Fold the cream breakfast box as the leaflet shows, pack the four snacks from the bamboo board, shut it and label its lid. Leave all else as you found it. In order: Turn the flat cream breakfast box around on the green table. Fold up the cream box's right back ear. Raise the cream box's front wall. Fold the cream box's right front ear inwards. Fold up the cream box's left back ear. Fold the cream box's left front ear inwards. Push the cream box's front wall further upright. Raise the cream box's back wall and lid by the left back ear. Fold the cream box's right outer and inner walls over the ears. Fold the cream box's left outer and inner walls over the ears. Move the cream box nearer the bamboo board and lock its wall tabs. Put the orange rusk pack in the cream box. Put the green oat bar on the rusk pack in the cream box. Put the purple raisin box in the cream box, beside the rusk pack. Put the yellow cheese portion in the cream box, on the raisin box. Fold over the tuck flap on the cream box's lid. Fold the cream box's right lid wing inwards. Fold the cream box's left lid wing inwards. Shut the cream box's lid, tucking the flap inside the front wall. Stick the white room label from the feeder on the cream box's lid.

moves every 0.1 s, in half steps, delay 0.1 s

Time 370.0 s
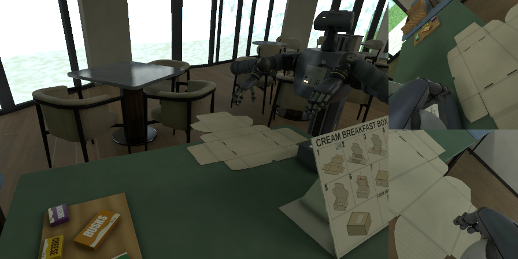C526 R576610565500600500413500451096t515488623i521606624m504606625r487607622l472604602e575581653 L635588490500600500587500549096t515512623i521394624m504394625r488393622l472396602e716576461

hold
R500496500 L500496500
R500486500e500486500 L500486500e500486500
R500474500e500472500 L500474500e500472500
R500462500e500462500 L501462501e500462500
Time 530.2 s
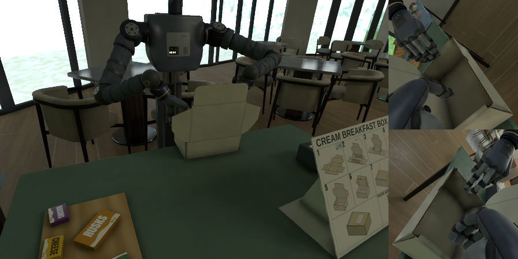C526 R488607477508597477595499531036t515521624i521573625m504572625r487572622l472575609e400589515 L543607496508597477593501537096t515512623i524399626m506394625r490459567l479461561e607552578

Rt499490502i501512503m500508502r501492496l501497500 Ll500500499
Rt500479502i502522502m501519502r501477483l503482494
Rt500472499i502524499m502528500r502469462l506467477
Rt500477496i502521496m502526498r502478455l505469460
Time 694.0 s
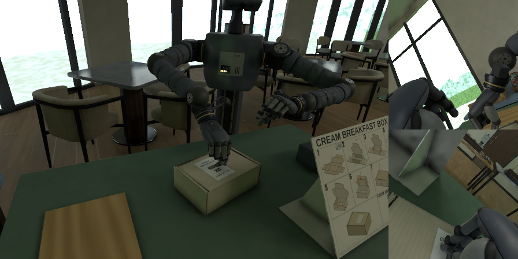C526 R525608410507599488549486414000t516548618i526551626m505546624r490542560l478540554e465551502 L558578431428557460540581543008t515470624i516436626m506457574r490460566l479461560e667571505

R500518500t496494502
R499516501
hold
hold
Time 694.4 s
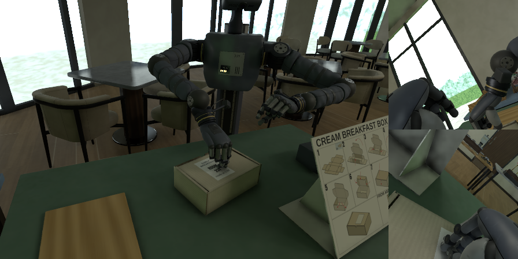C526 R525609410508599487549485414000t515547618i526550625m504546624r490542560l479540554e465552502 L557578432428557460541581543008t515470624i516436626m506457574r490460566l479461560e667571505

hold
R497498500m500504502
R502484496
R515480478
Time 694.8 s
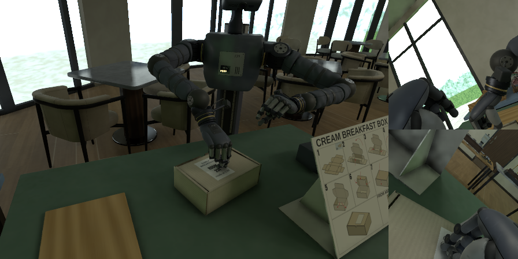C526 R525608410507599488549486414000t515547619i526552626m504547624r490542560l479540554e466551502 L557578431428557460541581543008t515470624i516436626m506457574r490460566l479461560e667571505

R525488469
R522508477t496486503i500501501m500505503r500498506l500499505
R509522489t496488503
R499526496
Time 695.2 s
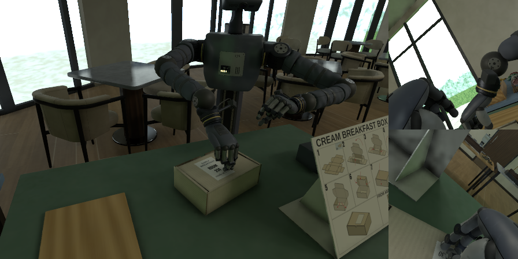C526 R529609405507599488549486414000t513537621i527553626m504550626r490540565l478539558e473553499 L558578431428557460540581543008t515470624i516436626m506457574r490460566l479461560e667571505

R497522500t500496501i499499500m501501500
R496518501t501498501
R496512501
R494496500t502500500i498495498m500498499e496488501
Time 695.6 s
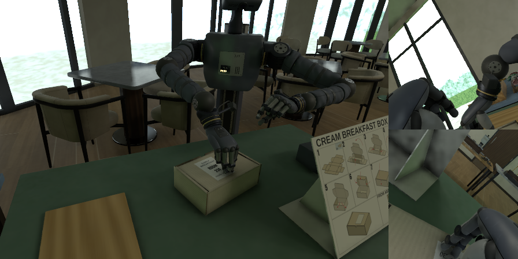C526 R529609405507599487549485414001t512535622i526552626m505550625r490540566l478539559e474554499 L558578432428557460541581543008t515470624i516436626m506457574r490460566l479461560e667571505

R490482495t503515495i496488495m499491495r500501498l501500498
R471480480t505528487i494483492m499485490r500500497
R457490471t505529486i495486493m500486491l501500497
R464508476r500500497
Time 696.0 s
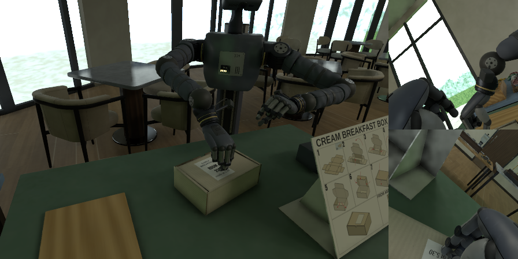C526 R524606401507599488549486414000t514543619i522546624m505545623r490540563l479539557e475553499 L557578431428557460541581543008t515470624i516436626m506457574r490460566l479461560e667571505

R482522486t505524488i496485492r500500497l501500498
R493526495t505524488r500500497l500500498
R499522499t505524488r500500497l500500498
R499520501t504521489i497488493m498489493r500501497l500500498
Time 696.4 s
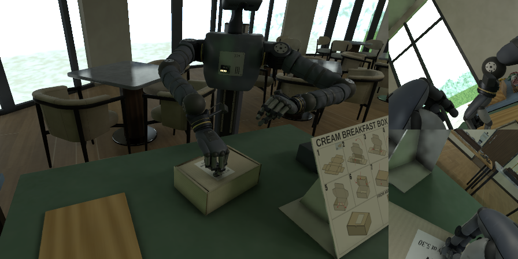C526 R521609399508599487549485414000t515544620i523546624m506546623r490540560l479540555e477556499 L557578431428557460541581543008t515470624i516436626m506457574r490460566l479461560e667571505

Rt502514493i498492496m499493495r500501497l500501498
Rt501506497i500496498m499497498r500501497l500501498
R499520499t499498500i502500500m498501501r500501497l500501498
Rt498491502i501504502m498504502l500501498
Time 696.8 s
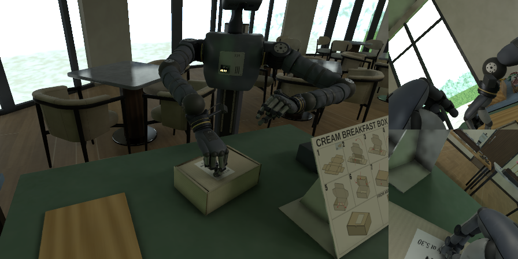C526 R521609399508599487549485414000t515543620i524546624m506547623r490541557l478541552e477556499 L557578432428557460541581543008t515470624i516436626m506457574r490460566l479461560e667571505

Rt499491502m499504502r500502500l500501499
Rr500501502l501500501
Rr500500503l501499503
Rt501509497i500498499m499497498r500499503 L500502494
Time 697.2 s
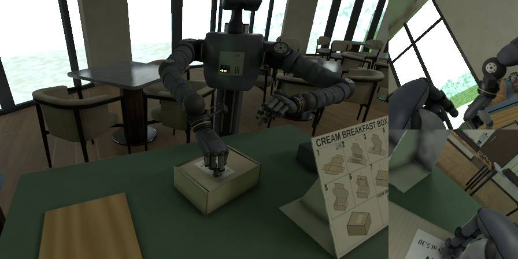C526 R521609399508599487549485414000t514538621i523546624m505548624r490542558l479541552e477556499 L557578432428557460541581543008t515470624i516436626m506457574r490460566l479461560e667571505

Rt503523490i498492495m499490494 L502502493
Rt505529485i496488493m499487491r500501499l500501499
Rt505526487m498487492
Ri495490495r500501498l500501498
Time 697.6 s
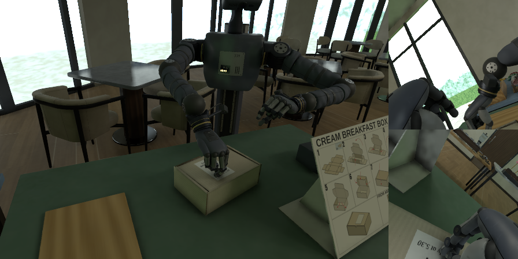C526 R522609399508599487549485414000t515543619i522545623m507547623r490542558l478541553e477556499 L558578431428557460541581543008t515470624i516436626m506457574r490460566l479461560e667571505

Ri497487493m497487492r499501498
R496510498t504520490i498490495m497491494r499500499 L504498507t500508500i499492500
R496492498t502502500i502507501m499504499r500498502l500500501 L511490527t500516500i499485500
R487474501501498501500t501478504i504528504m500524503r500499504l501498506 L513486532
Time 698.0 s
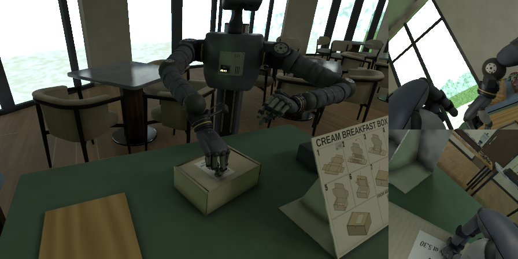C526 R521609399507599488549486414000t515544620i521549625m508549624r490542557l478541552e476556499 L559577434428557460541581543019t515477624i515429626m506457574r490460566l479461560e669569507

R478456506t500470504i503530502m499530503r500498508l500498504 L506490519
R463450510t499471504m499522502
R448450512i500511499m499513500r500499505l500500502e451466512 L497500503
R437452514t500495500i500504499
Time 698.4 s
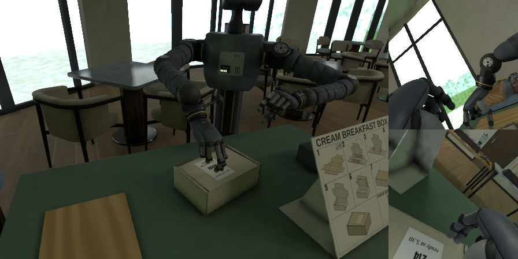C526 R514599401507599488550486414048t514515624i524578627m506577626r490540565l478539556e469550500 L560576436428557460541581543032t515486624i515421626m506457574r490460566l479461560e671567508

R427450518 L500500500
R421450520t500501500i499500499m500501499l500500502
R420450522
R438462516
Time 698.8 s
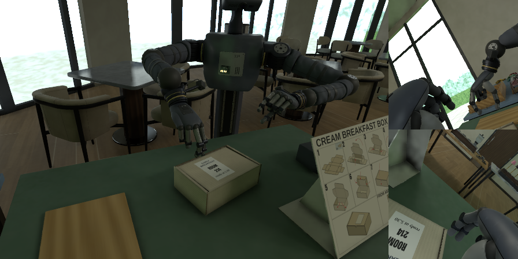C526 R498589405507599488550486414050t515514624i523579625m506580625r490540566l478540559e456546506 L560576436428557460541581543032t515486624i515421626m506457574r490460566l479461560e671567508

R471482507l501500501
R496498501
hold
hold
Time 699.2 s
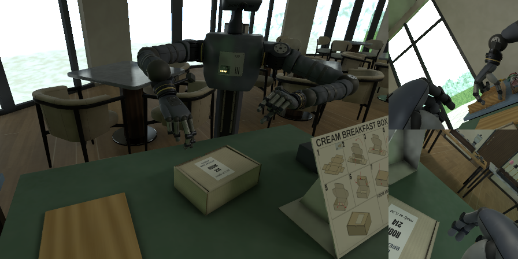C526 R494586406507599488550486415050t515515624i523579625m506580625r490540566l479539560e454545507 L560576436428557460541581543032t515486624i515421626m506457574r490460566l479461560e671567508

hold
hold
L498498504
R500502500
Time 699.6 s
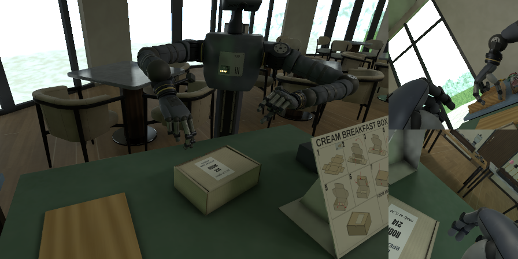C526 R494586406507599488550486414050t515515624i523579625m506580625r490540566l479539560e454545507 L559576437428557460541581543032t515486624i515421626m506457574r490460566l479461560e671567508

L500498503
hold
hold
hold
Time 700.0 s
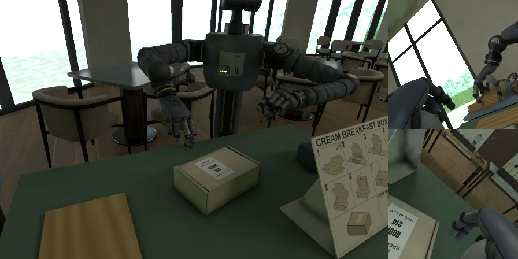C526 R494587406507599488550486414050t515515624i523579625m506580625r490540566l479539560e454545507 L559575437428557460541581543032t515486624i515421626m506457574r490460566l479461560e671567508

hold
hold
hold
hold
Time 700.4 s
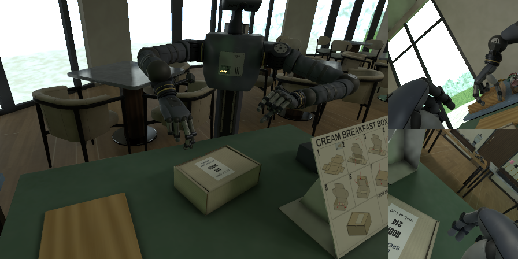C526 R494587406507599488550486414050t515515624i523579625m506580625r490540566l479539560e454545507 L559575437428557460541581543032t515486624i515421626m506457574r490460566l479461560e671567508

done
